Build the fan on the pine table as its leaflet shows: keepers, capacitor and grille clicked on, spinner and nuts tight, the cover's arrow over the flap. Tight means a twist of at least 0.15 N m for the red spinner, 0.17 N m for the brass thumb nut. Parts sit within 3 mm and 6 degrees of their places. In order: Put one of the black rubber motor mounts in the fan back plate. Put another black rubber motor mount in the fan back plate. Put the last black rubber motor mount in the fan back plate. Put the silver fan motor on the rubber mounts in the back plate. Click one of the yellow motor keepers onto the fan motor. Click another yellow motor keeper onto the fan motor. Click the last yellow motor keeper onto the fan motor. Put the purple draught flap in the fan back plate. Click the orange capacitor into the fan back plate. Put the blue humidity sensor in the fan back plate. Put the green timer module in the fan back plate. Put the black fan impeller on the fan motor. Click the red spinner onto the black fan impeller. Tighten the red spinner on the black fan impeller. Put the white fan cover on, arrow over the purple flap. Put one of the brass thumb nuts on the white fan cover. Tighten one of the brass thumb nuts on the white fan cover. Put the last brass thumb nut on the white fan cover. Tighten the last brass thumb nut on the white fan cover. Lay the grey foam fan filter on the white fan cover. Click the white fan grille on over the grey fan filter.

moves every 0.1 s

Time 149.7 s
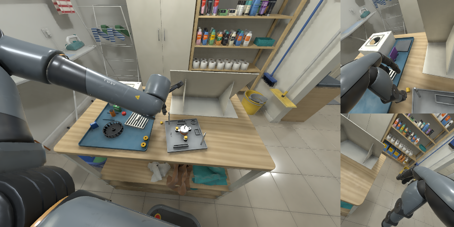C546 R623537282500600500525500597096t517487622i529606623m506607625r482607621e628560209 L488601352522597508559494420026t517482624i526422625m506457575r487460567e413516304 E515545

L497538503t500494500i499512500
L500533501t500493500i499507500
L500523500t500497500i499506500
L499511500t500500499i500503499e499510504
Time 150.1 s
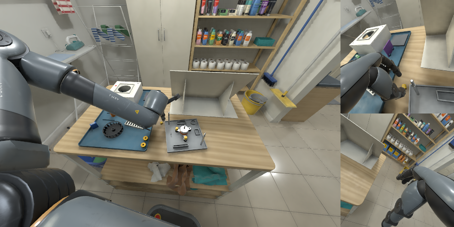C546 R623537282500600500525500597096t517487622i529606623m506607625r482607621e628560209 L488613353523597509558494419015t517476624i526431625m506457575r487460567e414521307 E515545

R499499499 L499503500t500496499i499508498m500500499r500500499
Lt500498500i500501500m500499500r500499500
hold
Lr500500501
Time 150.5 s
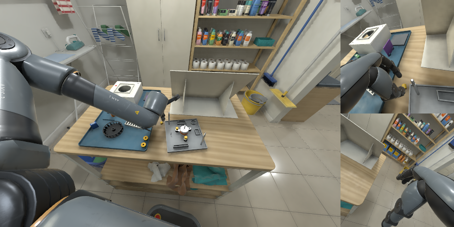C546 R623537282500600500525500597096t517487622i529606623m506607625r482607621e628560209 L488613353523597509558494419012t517474624i525434625m506456575r487459566e413523308 E515545

Li500499500
hold
L501500500
hold
hold
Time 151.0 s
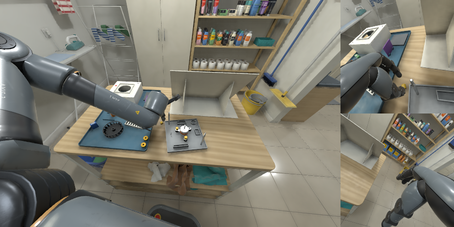C546 R623537282500600500525500597096t517487622i529606623m506607625r482607621e628560209 L488613353523597509558494419013t517474624i525434625m506456575r487460567e414523308 E515545

hold
hold
L499508500
L498517501e500512505
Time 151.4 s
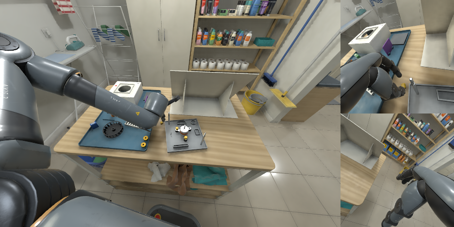C546 R623537282500600500525500597096t517487622i529606623m506607625r482607621e628560209 L488616353523597509558494419013t517474624i525434625m506456575r487460567e414524308 E515545

L498519502e499517506
L499517501e499514505
L499514500
L499511500
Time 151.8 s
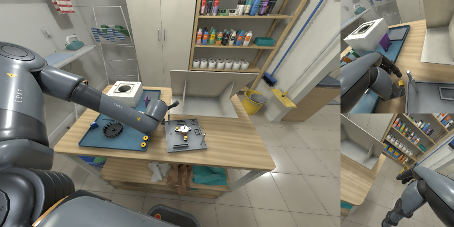C546 R623537282500600500525500597096t517487622i529606623m506607625r482607621e628560209 L487623353523597509558494419013t517474624i525434625m506456575r487460567e414529310 E515545

L500510500
L500509500
L500506500
hold
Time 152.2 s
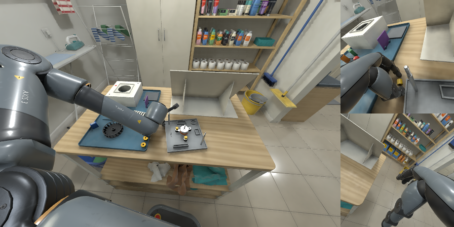C546 R623537282500600500525500597096t517487622i529606623m506607625r482607621e628559209 L487626353523597509558494419013t517474624i525434625m506456575r487460567e415531312 E515545

Li500499500
Lt500496500i500502500
Lt500494500i500505500
hold
Lt500495500i500505500
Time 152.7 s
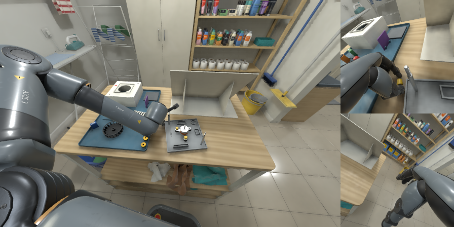C546 R623537282500600500525500597096t517487622i529606623m506607625r482607621e628560209 L487625354523597509558494419008t517470624i525436625m506456575r487460567e415531312 E515545

Lt500495500i500506500
Lt500495500
Lt500495500i499507500
Lt501497498i500505498r500500499
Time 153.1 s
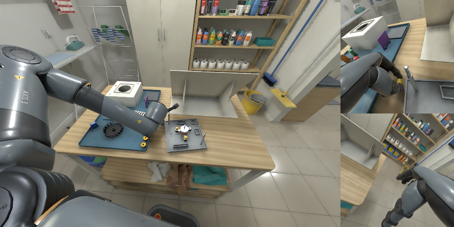C546 R623537282500600500525500597096t517487622i529606623m506607625r482607621e628560209 L487625354523597510558494419002t516466624i525439626m506456575r487460567e415531312 E515545

Lt501493497i499508496m500501498r500500498
Lt502489496i499511495m500500497r500500497
Lr500500497
Lt502490497m500500497r500500497
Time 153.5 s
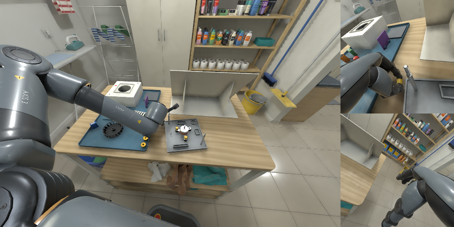C546 R623537282500600500525500597096t517487622i529606623m506607625r482607621e628560209 L487626353523597509558494419000t516465623i525441625m506456572r487460564e415531312 E515545

L499501500m500500497r500500497
Lm500500497r500500497
hold
L499499500m500500497r500500497
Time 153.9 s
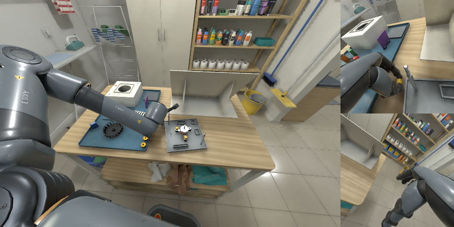C546 R623537282500600500525500597096t517487622i529606623m506607625r482607621e628559209 L487626353523597509558494419000t516465623i525441625m506456569r487460561e415531312 E515545

L499489500
L500475500t502492498i499508497m500500497r500499497
L500461500t502495499i499505499m500500497e491481487
L501452499500501500500t502496499i500504499m500500498r500498500e491477484
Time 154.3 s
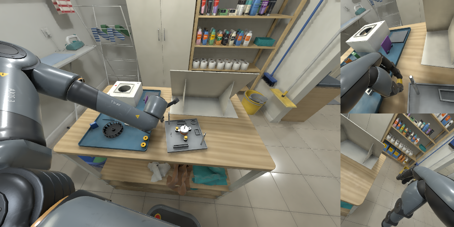C546 R623536282500600500525500597096t517487622i529606623m506607625r482607621e628559209 L487616353523597509558494419000t516465623i525441625m506456566r487459558e412526308 E515545

L506449497i499505499m500500501r500499501e494478486
L513453496t502494499i499507498m500500501e501480491
L528469491t502493498e519484505
L544486486t502492498i499509497m500500498r500500499e537488517
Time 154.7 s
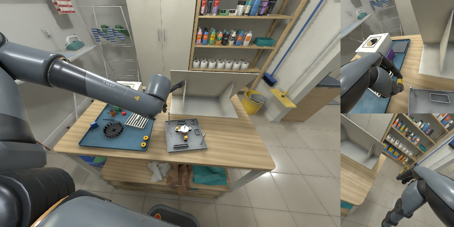C546 R623537282500600500525500597096t517487622i529606623m506607625r482607621e628559210 L491598352524597509557494418001t516465624i525441625m506456566r487458558e413518305 E515545

L552496485t502491497m500499498e547491522
L553500484t502490497i499511496r500499498e550495520
L552500483e551497516
L552499483m500500499e551499512
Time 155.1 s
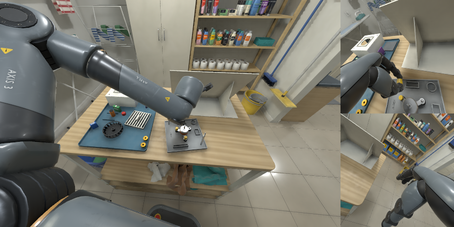C546 R623537282500600500525500597096t517487622i529606623m506607625r482607621e628560209 L516596344523597509558494419000t516465623i525441625m506455564r486457557e435515314 E515545

L552499483i499510496e551500508
L552500483499500500500e551502504
L552500483e550504501
L551500484e549506498
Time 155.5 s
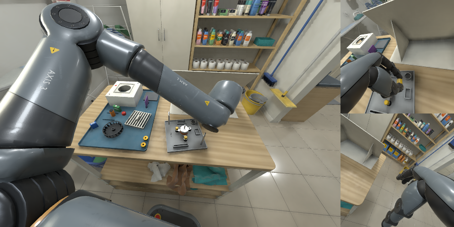C546 R623537282500600500525500597096t517487622i529606623m506607625r482607621e628559209 L539596337522597508558494419000t516465623i525441625m506455563r486457557e458516316 E515545

L551500484e548507494
L548503484e546511492
L538519487e539516493
L525536492
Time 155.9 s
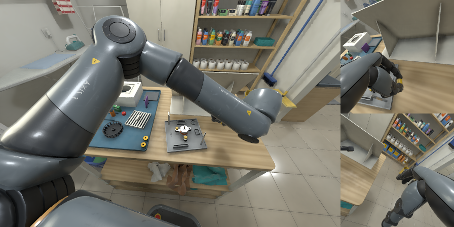C546 R623537282500600500525500597096t517487622i529606623m506607625r482607621e628559210 L559600331522597509558494419000t516465623i525441625m506455563r486457556e478521313 E515545

L511546497
L502547500
L499538501
L499527500e506512500
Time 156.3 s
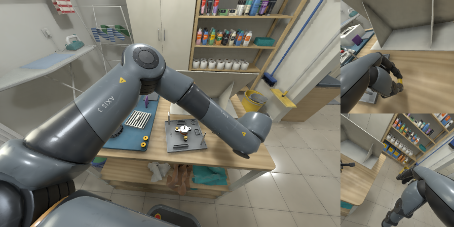C546 R623537282500600500525500597096t517487622i529606623m506607625r482607621e628559209 L563618330523597509558494418000t516465623i525441625m506455563r486457556e485532313 E515545

L499518500t503492498i499508497
L499512500t503495499i500505499
L499509500t503496499i500504499m500500502r500501501
L499508500m500501503r500501502
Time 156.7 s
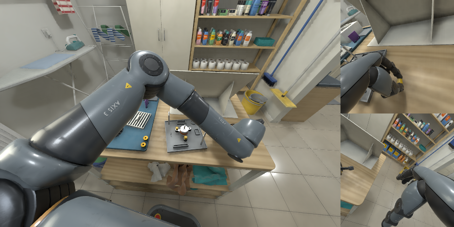C546 R623537282500600500525500597096t517487622i529606623m506607625r482607621e628559209 L563624330523597509557494418001t517465624i525440625m506455564r486457557e486535313 E515545

L499505500t501496499r500501503
Lm500501502
L500501500t501494498i500506498m500500501
Lt501493498i499507498
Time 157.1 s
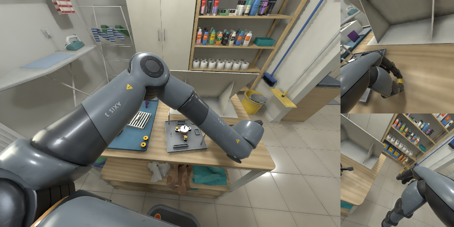C546 R623537282500600500525500597096t517487622i529606623m506607625r482607621e628559209 L562625330523597509557494418001t517466624i525440625m506456566r487458559e486535314 E515545

Lt501494498i500506498m500500499r500500499
Lt501498500i500502500
Lt500501500i500499500m500501500r500500499
Lt500502500i500498500m500500501r500500501
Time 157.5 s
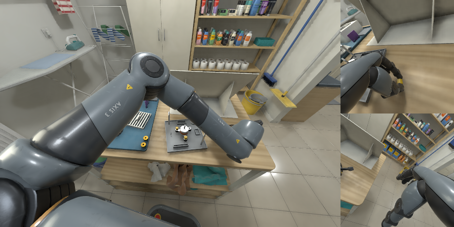C546 R623537282500600500525500597096t517487622i529606623m506607625r482607621e628560209 L563625330523597509557494418002t517466624i525440625m506456566r487458559e486535314 E515545

Lt500502500i500497500r500500501
Lt500502500i500497500
Lt501506500i501493500m500500501r500500501
Lt500506500i501491500m500500504r500501504
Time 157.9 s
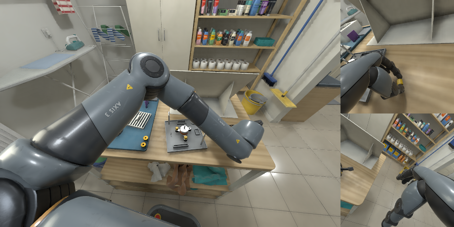C546 R623537282500600500525500597096t517487622i529606623m506607625r482607621e628559209 L563626330523597509557494418006t517469624i525439624m506456567r487458560e486536314 E515545

Li501491501m500500506r500501505
Li501493501m500500506r500501505
L500499500i501494501
L500491501499500501500m500500502r500501502
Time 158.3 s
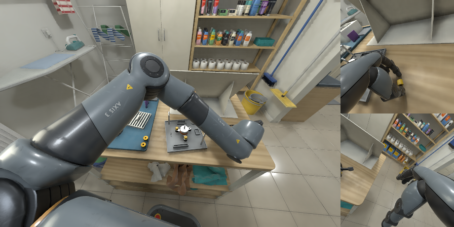C546 R623537282500600500525500597096t517487622i529606623m506607625r482607621e628559209 L563625330523597509557494418014t517474624i526431625m506456574r487459565e486535314 E515545

L500481501499500502500
L500475501498500506500i500503500r500500501
L501474500497500509500i500505500
L502477500496501511500
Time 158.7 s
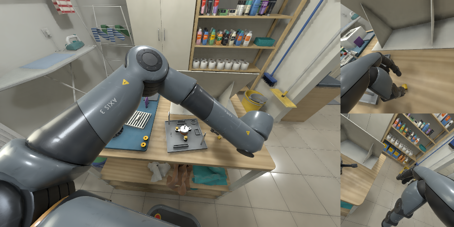C546 R623536282500600500525500597096t517487622i529606623m506607625r482607621e628559209 L563616330515599506558496419014t517474624i526431625m506456574r487460566e487531312 E515545

L502482500495501512500e513493490
L502487500496500510500
L501492500498500507500
L500496500499500503500
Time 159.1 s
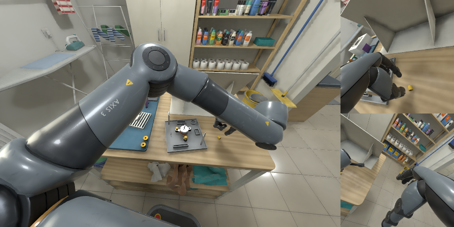C546 R623537282500600500525500597096t517487622i529606623m506607625r482607621e628560209 L563610330501600500558500418013t517474624i525433625m506456574r487460567e491530309 E515545

L500498500
hold
hold
L500500500499504498500
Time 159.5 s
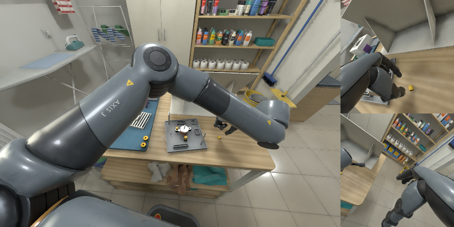C546 R623537282500600500525500597096t517487622i529606623m506607625r482607621e628560209 L563610330500600500557500418013t517474624i525433625m506456574r487460567e491530309 E515545

L499500500499509496500
L498500501498513495500
L498500502498515494500
L499501502497516492500
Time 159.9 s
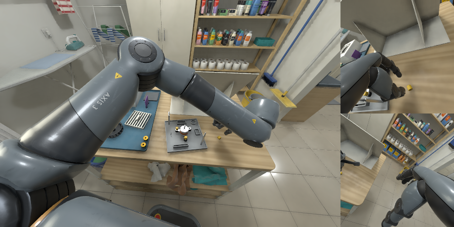C546 R623537282500600500525500597096t517487622i529606623m506607625r482607621e628560209 L563610330508600496539493408013t517474624i525433625m506456574r487460567e484528313 E515545

L499501501497517492500
L499500501497518492500
L499500502497518492500e474497509
L499501502497517492500
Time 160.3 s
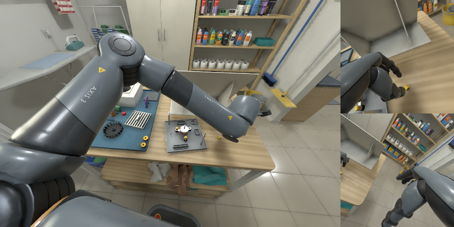C546 R623537282500600500525500597096t517487622i529606623m506607625r482607621e628560209 L563610330517598488512485402013t517474624i525433625m506456574r487460567e473527317 E515545

L499501502497517492500
L499501502497517492500
L499501502497517492500
L499500502497517492500
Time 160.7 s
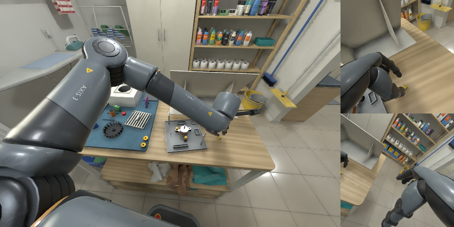C546 R623537282500600500525500597096t517487622i529606623m506607625r482607621e628560209 L563611330524594478484481403013t517474624i525433625m506456574r487460567e462529321 E515545

L499500502497517493500
L500501503497517493500e481506503
L500501503497518492500
L499501502497517492500
